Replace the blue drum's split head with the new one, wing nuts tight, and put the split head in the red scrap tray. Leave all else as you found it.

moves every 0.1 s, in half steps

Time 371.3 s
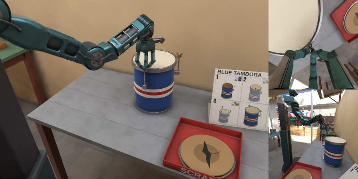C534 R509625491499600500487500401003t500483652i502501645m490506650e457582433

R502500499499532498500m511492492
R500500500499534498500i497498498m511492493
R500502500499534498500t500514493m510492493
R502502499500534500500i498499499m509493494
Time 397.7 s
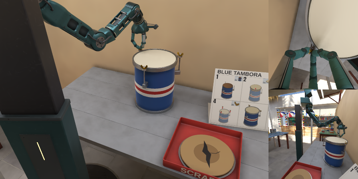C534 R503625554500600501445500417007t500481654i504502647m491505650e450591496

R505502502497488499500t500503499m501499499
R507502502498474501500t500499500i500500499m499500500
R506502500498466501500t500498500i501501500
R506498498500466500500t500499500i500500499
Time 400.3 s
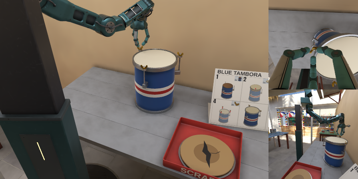C534 R502621557500600500563500423024t500480652i518510652m482510652e463574502

R495510504500448500500t500503499i496498499m504498499
R497518503500470500500t500502500i498499500m501499500
R498520501500486500500t500503499i496498499m503498499
R500518500t500507497i491495496m508495496
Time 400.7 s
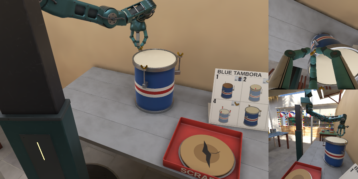C534 R501624558500600500582500442019t500482652i515509652m485509652e465567505

Rt500499501i501501501m499500501
hold
Rt500496502i505503502m496502502
hold
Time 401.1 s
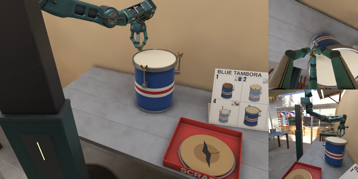C534 R501625558500600500582500442019t500482653i515509652m485509652e465566505

R500502500500502500500t500503500i498499500m502499500
R500502500500514500500t500504498i495497498m505497498
R502500499500526500500t500511494i486492492m514492492
R503500501500530500500t500501499i498499499m502499499
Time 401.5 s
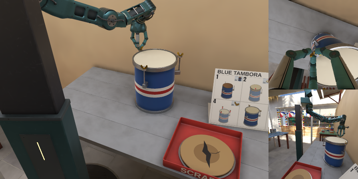C534 R501626558500600500578500437013t500485652i513507652m486508652e464569504

R501500504500532500500t500503499i496498498m505497497
R501500502500532500500i496498498m506496497
R501500502500532500500t500504499i495497497m509495496
R501500502500532500500t500503499i494496497m510494495
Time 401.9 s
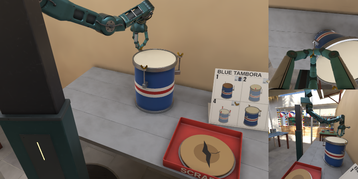C534 R502626558500600500559500419008t500490649i509505650m486508652e462575501

R500500500500532500500t500503499i493496497m512493494
R500502500500532500500t500503499i493496496m513492493
R498502501500534500500t500503498i492496495m515491492
R497502499500534500500t500493504i506504504m504498500
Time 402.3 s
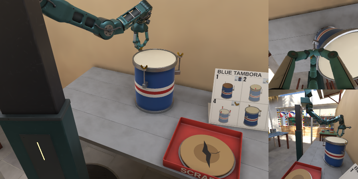C534 R503625558501600500539500408007t500493649i507504649m483510653e460579500

R496502500501532502500i508505504m506497499
R496504500501526502500i509505505m507496499
R495504498500518500500i510506505m510494497
R495504498498514501500t500499500i511506505m512493496
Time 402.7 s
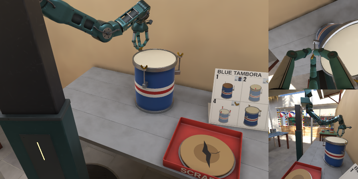C534 R503625559500600501523501403014t500486653i507504650m480512655e458582499

R495506498498514501500i512507505m513492495
R497506497500514500500i513507505m515492494
R497506497501514502500i514508505m516491493
R497506497501514502500i515508506m517490493
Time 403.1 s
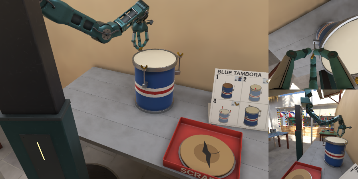C534 R503625559500600500515500401015t500485652i508505651m481511655e457582499

R497506499500514500500i515509506m518490492
R497506499500514500500i516509506m519489491
R497506499500516500500i517510506m520489490
R497506499500516500500m520488489
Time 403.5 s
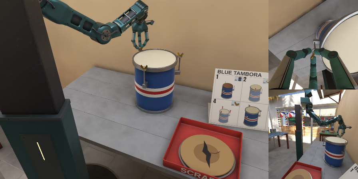C534 R503625559500600500507500400015t500485652i509505651m481511655e456584499

R497506499501516502500i518510506m521488489
R499506498501522502500i518511506m522487488
R499506498500530500500i519511506m522487487
R499506498498528501500m523487486
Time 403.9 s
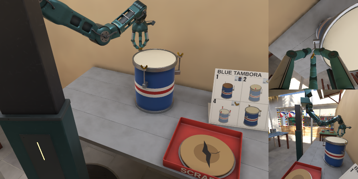C534 R504625559500600500497500400015t500485652i510506651m482510655e455585498

R499506498501520502500i520512507m524486486
R500500500500498500500i521512507m525486485
hold
Ri521512507m525485484
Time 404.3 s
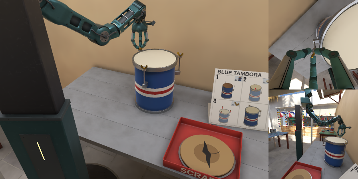C534 R503625559500600500493500400015t500485652i511506652m483510654e455585499

Ri521512506m525485483
Rm526485483
Rt500498500i523513506m525486483
R501500502502492499500t500497500i525514506m524486483
R501500502502478499500t500499500i524514506m525486482
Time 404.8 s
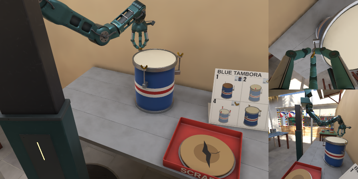C534 R503625559501600499494499400016t500484652i512507652m484509654e455585499

R501498502503468501500t500496500i526515504m521488483
R500494506503466501500t500498500i510506501m519489485
R501488508500476500500t500496500i491495497m506496492
R500482504i483490496m492505505
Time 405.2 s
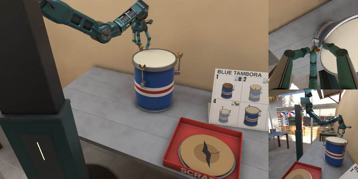C534 R503624559501600500518500402026t500480653i534520657m504498638e457582499

R498478501i485491496m481511513
R499476498m481511513
R499484498i496497498m487508507
Ri498499499
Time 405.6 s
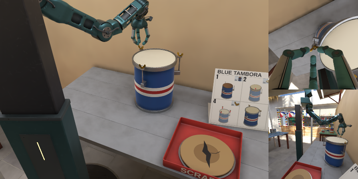C534 R503620559501600500518500402025t500479653i519511653m484509651e458581500

Rm497502501
hold
hold
hold
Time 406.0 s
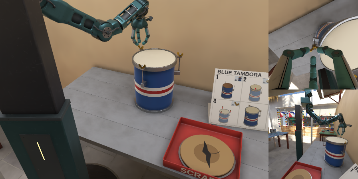C534 R503620559501600500518500402026t500479653i519511652m482511652e458581500

R499498498
hold
R500500500
hold
hold
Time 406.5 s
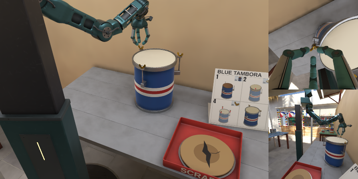C534 R503620559501600500518500402026t500479653i519511652m482511652e458581500

R501502504501490502500t500501500i499499500m501500500
R503508508501480502500t500504498i496498498m504497498
R503520508501482502500t500502500i499499500m502499500
R501528504500488500500t500504498i496497498m505497498
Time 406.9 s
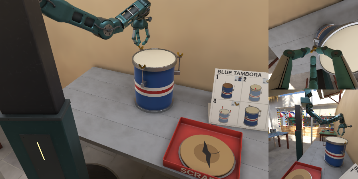C534 R503622560500600500528500404021t500481652i516509651m484509651e460578501

R501524502500494500500t500509496i488493494m512493494
R498516501t500500501i500500501m501500500
R500506500t500505498i494497497m506496497
Rt500509495i489494493m513492492
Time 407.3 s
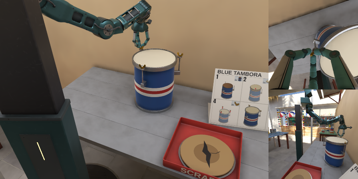C534 R503625560500600500531500405011t500485651i510506649m488507650e460578501

Rt500497502i507504504m495503503
Ri509505506m493504504
Rt500493505
R500504500500512500500t500501500i502501502m502499499
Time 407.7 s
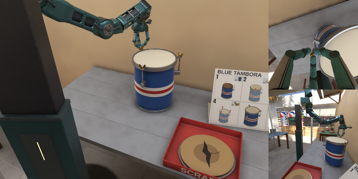C534 R503625561500600500531500405015t500483652i511506650m484509653e460578501

R502506499500526500500t500507497i496498498m510494495
R504506499500532500500t500507497i494497498m511493495
R504504499500532500500t500506497i494497497m509495495
R502504499500532500500t500504498i494497497m510494495
